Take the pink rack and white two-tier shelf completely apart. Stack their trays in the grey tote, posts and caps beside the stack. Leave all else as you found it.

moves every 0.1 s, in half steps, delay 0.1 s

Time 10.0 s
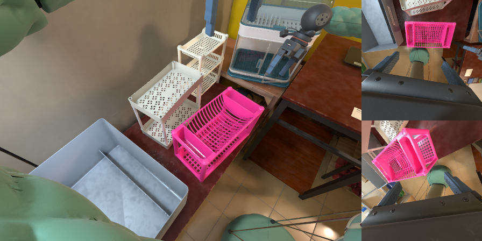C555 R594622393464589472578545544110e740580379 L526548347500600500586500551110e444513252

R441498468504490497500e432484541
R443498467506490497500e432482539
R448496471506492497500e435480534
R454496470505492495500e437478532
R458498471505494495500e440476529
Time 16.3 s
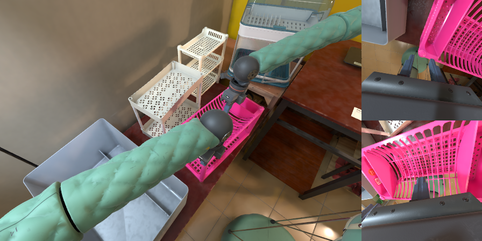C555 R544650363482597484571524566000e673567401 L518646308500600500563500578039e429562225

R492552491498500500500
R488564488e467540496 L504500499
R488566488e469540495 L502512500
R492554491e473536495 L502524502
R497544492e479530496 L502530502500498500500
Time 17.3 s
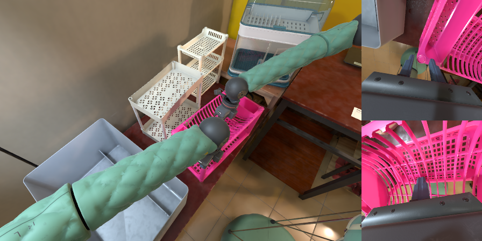C555 R539671360481597483571525566000e666579400 L518656308500600500562500579039e430566226

L500500502
hold
L500500502500500500462
L499500504
hold
L498500502500500502500
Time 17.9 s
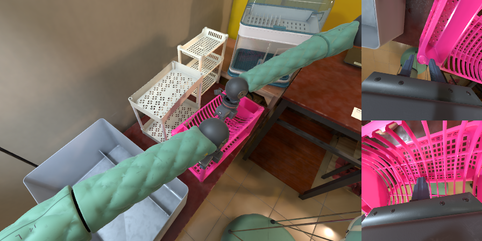C555 R539671360481597483571525566000e666579400 L518656308500600500562500578032e430566226

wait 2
L500498502
L500490502
L500480502
L500464502
L494448503
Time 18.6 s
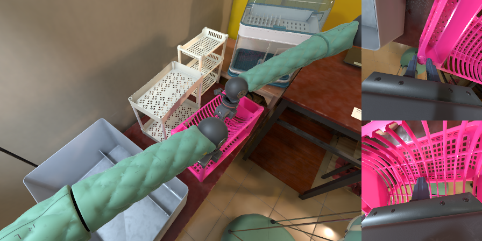C555 R539671360481597483571526565000e666579400 L517656309500600500562500578024e430566226

L467448510
L438468517
L415480525e495482462
L404488529e496484464
L400492532e496490468
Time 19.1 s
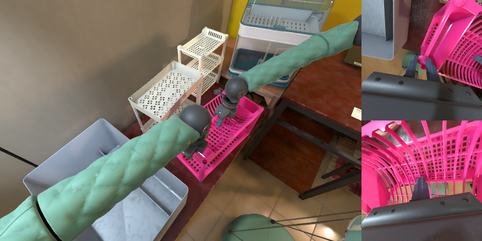C555 R539671360481597483571526566000e666579400 L502646313500600500562500578024e428560218

L404498531e498494480
L402498532
L400500532
L402504530
L404504531
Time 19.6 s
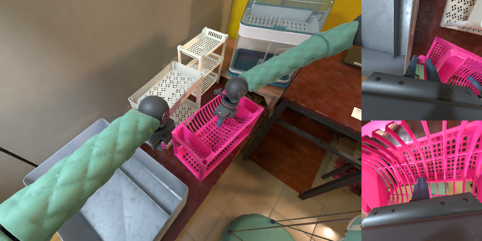C555 R539671360481597483571526566000e666579400 L474646322500600500562500578024e428558209

L404502531
L404502531e501502516
L404504529e500498520
L404504529
L404502531
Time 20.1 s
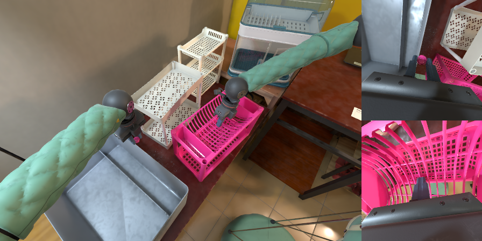C555 R539671360481597483571526566000e666579400 L446649330500600500562500578024e428558209

L404504531
L404510531
L404514531
L406518529e506512554
L406526529
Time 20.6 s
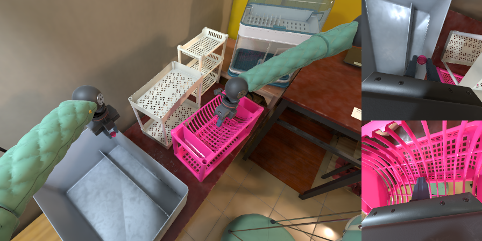C555 R539671360481597483571526566000e666579400 L419652339500600500562500578024e428561216

L415538527
L427552523
L456550516
L479544506
L496522501
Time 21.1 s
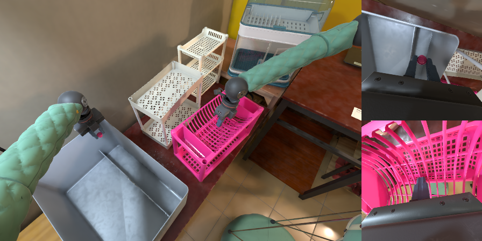C555 R539671360481597483571526566000e666579400 L400664344500600500562500578024e430566227

L502506498
hold
hold
L502514500
L502534502
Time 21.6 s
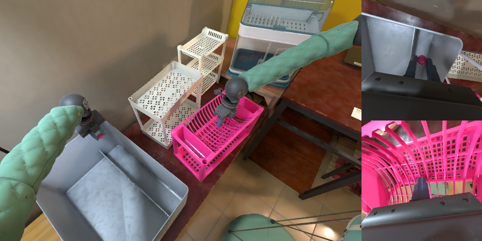C555 R539671360481597483571526566000e666579400 L400666344500600500562500578024e430568228

L504556501
L502574500e513538538
L502588500
L502588500
L504594497
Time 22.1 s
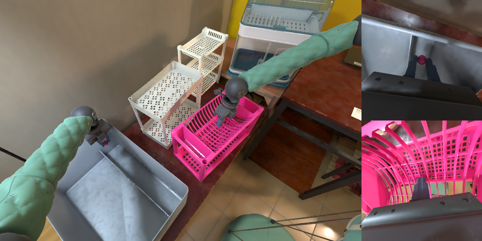C555 R539671360481597483571526566000e666579400 L400686345500600500562500578024e432575233

L502592500
L504592499
L504590499
L502574500
L502558500
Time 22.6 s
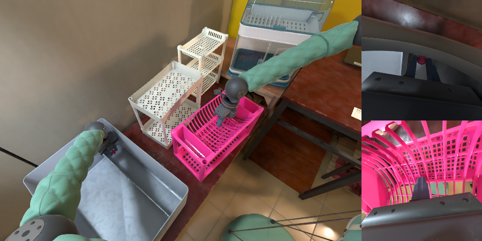C555 R539671360481597483571526566000e666579400 L400712345500600500562500578024e436590241

L502544500
L502530498
L502514498
L502500500
hold
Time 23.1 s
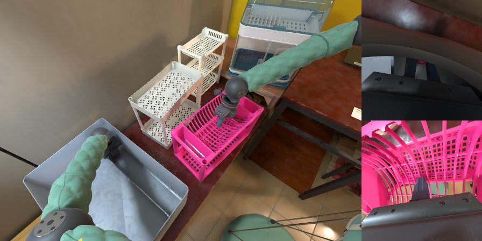C555 R539671360481597483571526566000e666579400 L400721345500600500562500578024e440597244

hold
L504496499500500500515
hold
hold
hold
L502494500e509506525
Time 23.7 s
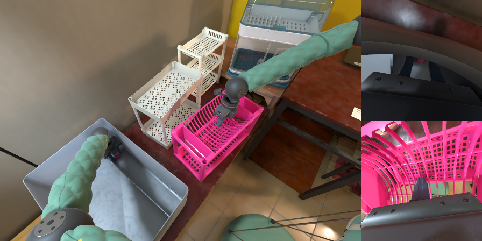C555 R539671360481597483571526566000e666579400 L400721345500600500562500578039e440597244

L502476500
L502450502
L502424498
L502404498
L502390500
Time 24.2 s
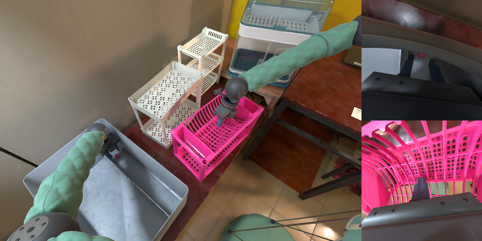C555 R539671360481597483571526566000e666579400 L400709344500600500562500578039e437591242

L502388500
L502390500
L502390500e491452494
L508388499
L518390499
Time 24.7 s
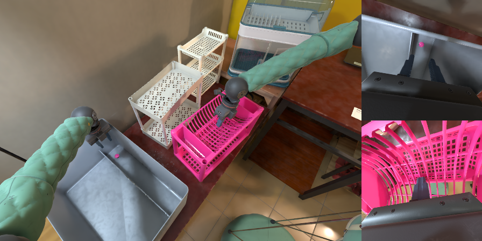C555 R539671360481597483571526566000e666579400 L400680345499600500562500578039e432575232

L532398498
L549404499
L567414498
L581424500
Re483518497 L593438498e500474502
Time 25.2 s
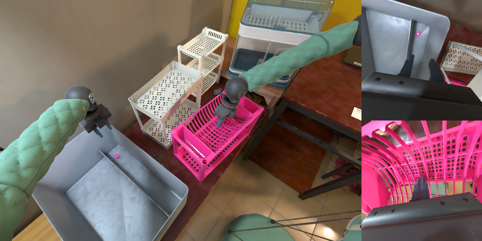C555 R539671360481597483571526566000e666579400 L412655344499600500562500578039e429563224

L601450498
L603462498
L607470497
L607476497
L609482499e503494528
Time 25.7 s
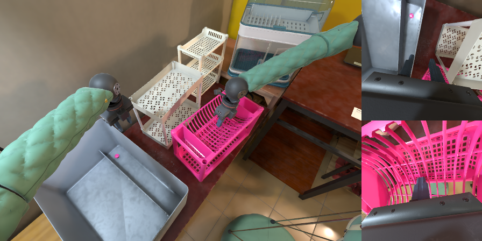C555 R539671360481597483571526566000e666579400 L439644344499600500562500578039e429557221

L609486499e506494533
L609490499e505500538
Re486514499 L609496497e507506539
L607500497e508504543
L605518497
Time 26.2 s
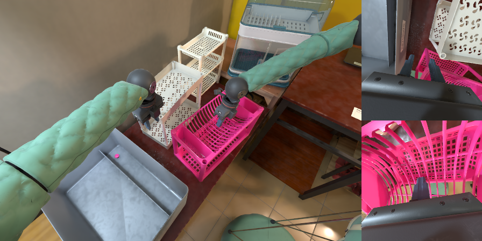C555 R539671360480597483571526566000e666578400 L469642343499600500562500578039e429555226

L593530500
L565548499
L536554498
L516548497
L506534497
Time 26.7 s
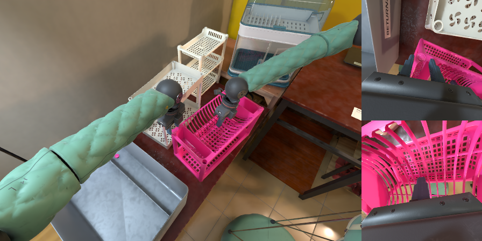C555 R539671360481597483571526566000e666578400 L486653343500600500562500578039e431561235

L500516500
L502504500
Le505500515
hold
hold
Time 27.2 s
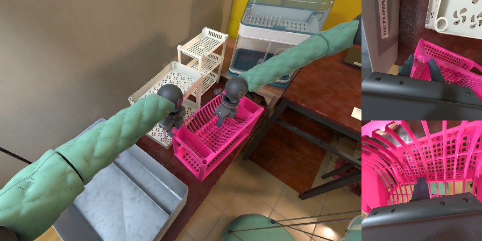C555 R539671360481597483571526566000e666578400 L486656343500600500562500578039e431563236

L500500500500498500462
L498500500
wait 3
L500498500
L500490500
L500480500
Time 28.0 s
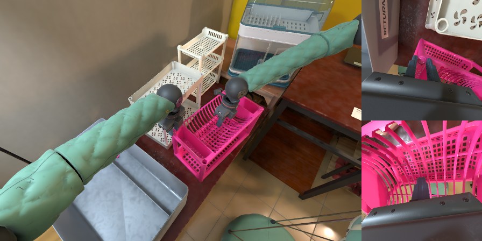C555 R539671360481597483571526566000e665578400 L486656343500600500562500579024e431562236

L498464500
L488448500
L461442499
L432464496
L410478498
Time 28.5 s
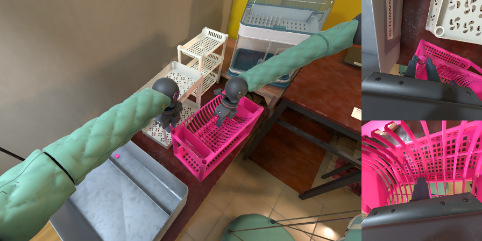C555 R539671360481597483571526566000e665578400 L482649343500600500562500579024e430559232

L400488498e496496478
L394496497e496494480
L394498497
L395500494
L395504494
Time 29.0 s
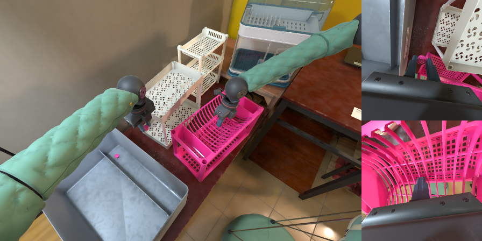C555 R539671360481597483571526566000e666578400 L454646342500600500562500579024e429557222

L398510496
L398516496
L402526497e502512514
L408536496
L414552497
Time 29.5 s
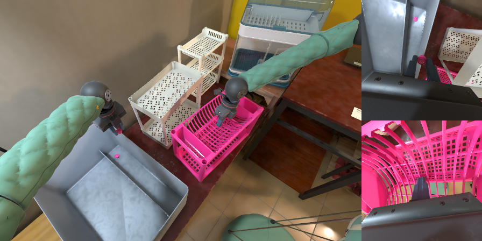C555 R539671360481597483571526566000e666578400 L426650341500600500562500579024e428560219

L424570495
L443580498
L461592499
L482602499e511548551
L494604499
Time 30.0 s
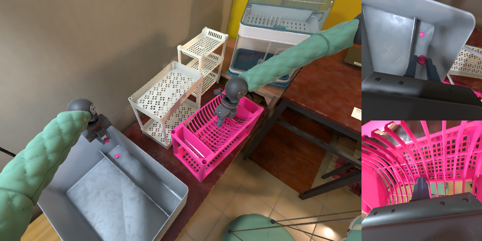C555 R539671360481597483571526566000e666577400 L407670340500600500562500579024e430569224

L502602500500502502500
L504600499
L504606499500500502500
L502604500
L502592500
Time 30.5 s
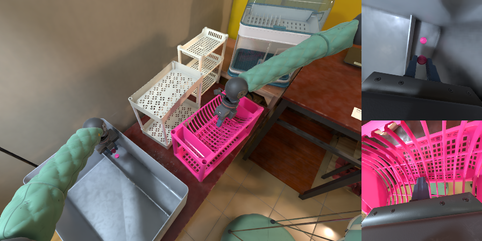C555 R539671360481597483571526566000e666578400 L405700340500600499562501578024e433582232

L502582500
L502560500
L504542497
L504520499e515520528
L502504500
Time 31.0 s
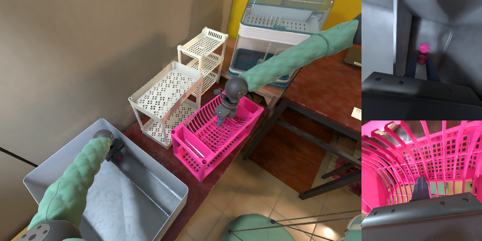C555 R539671360481597483571526566000e666578400 L405720340499600500562501579024e437594239

hold
hold
R506504497 L502496500500500500515
R504484499 L502492500
R507462503 L504474497
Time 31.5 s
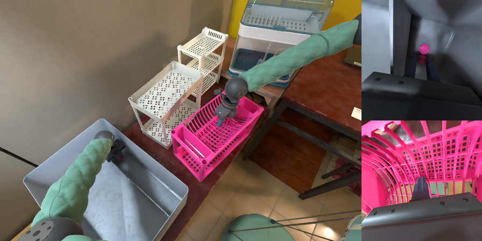C555 R539671360481597483571525566000e666578400 L405721340499600500562501579024e438594240

R511442506 L504450497
R518424509e511464504 L503422495
R523408514e519454505 L504402497
R533408525e531454503 L504394497
R546416539 L504390501
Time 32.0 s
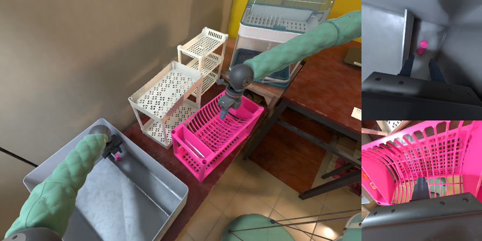C555 R542655363482597483571525566000e671569401 L405707340499600500562501579039e434585233

R560440552 L502390502
R572466562 L502392502
R579488569e571494489 L504390499
R581506569e569500488 L506392497e495460495
R579520569e565510486 L512392500e496460503
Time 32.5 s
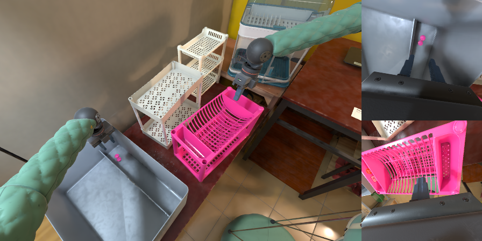C555 R558642377482597483571525566000e692561400 L406677340499600500562501579039e430571225

R579528565e558516486 L523396502e499462504
R579536567500502500500e556518484 L542402507
R577542566498502502500e550520483 L561412509
R570548561495500507500 L577428511
R565556555492500510500 L590438516
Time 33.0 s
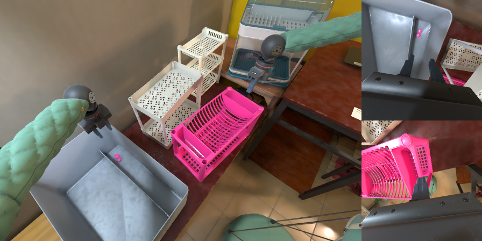C555 R579650396481597482572526565000e711564394 L414651341499600500562501578039e428560219

R554572543490500512500 L598462515
R543582535488500512500 L603468518
R521588515488500512500e497554494 L603480518
R497594496490502514500e476554502 L605488518
R478596480490502514500 L606494516e508500554
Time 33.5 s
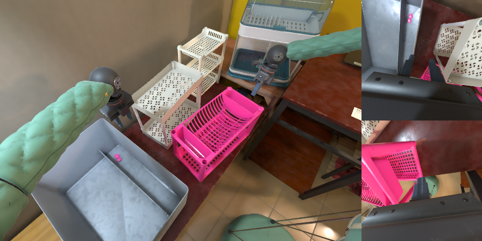C555 R591670407471592472568540562000e721575389 L440640346499600500562501579039e429556223

R468588467488500514500 L604498514e510500553
R460586458488500514500e470544503 L608498515e513502563
R458580459490500512500e451574501 L606500516e514506565
R464558470495500507500e457568498 L605494518e516504566
R477544474496500503500e465548498 L606498516e519508570
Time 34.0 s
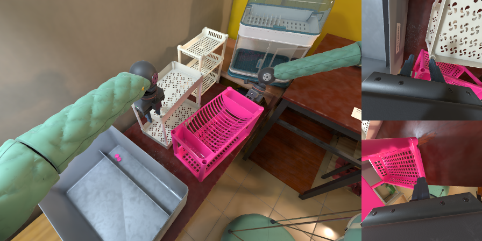C555 R582695399460584463562555556000e713590390 L469640352499600500562501579039e431554234

R487518486e472522503 L606498516e521508571
L606498516e524510575
R502498498 L606498516e526512575
L609498517e531508580
L602498516e533510580
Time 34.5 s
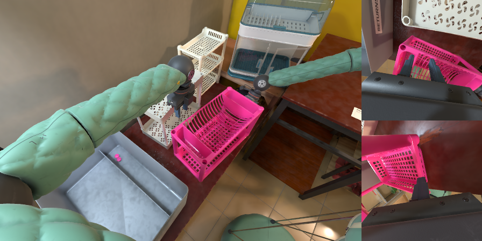C555 R579701396459583462561556555000e710594389 L498640357499600500562501578039e436555251

L602498516e536508579
L606498516
L604498516
L604496516
L602498514
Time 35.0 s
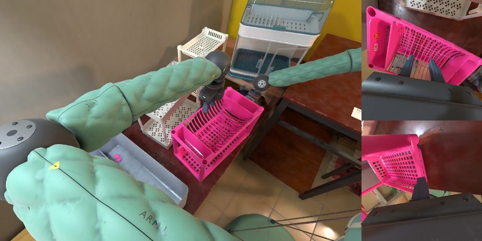C555 R579702396459583462561556555000e710595389 L527640363499600499562501579039e445556271

L602498514e555508582
L604498514
L604498516
L602500516
L604504516
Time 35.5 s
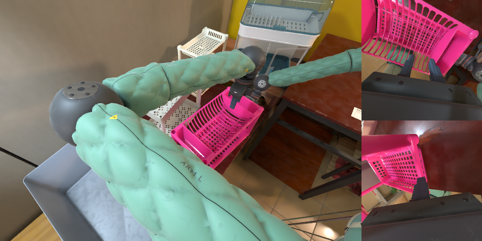C555 R579702396459583462561556555000e710595389 L555640368499600499562501579039e459557292

L604508514
L602512514e575522568
L592516514e572520560
L568524508
L541528503
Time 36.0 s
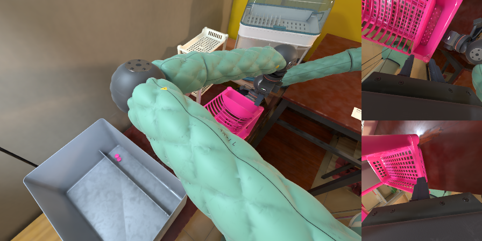C555 R579701396458582462561557555000e709594389 L583643373499600500562501579039e478560310

L518514499
hold
hold
hold
hold
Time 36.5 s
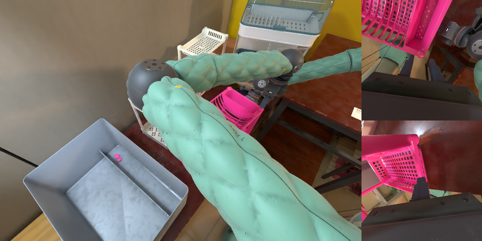C555 R579702396459583462561556555000e709595389 L589647374499600500562501579039e482563313

hold
L498498498
R497496496 L495498497
hold
hold
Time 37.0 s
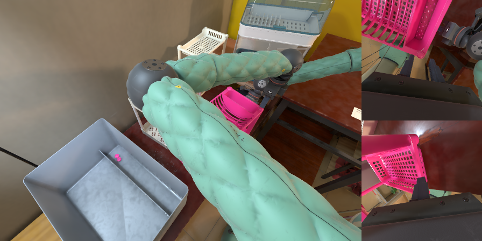C555 R579702396459583462561557555000e710595389 L589648374499600500562501579039e482563313

hold
hold
R502494498500500500540
R500496498
R492510491
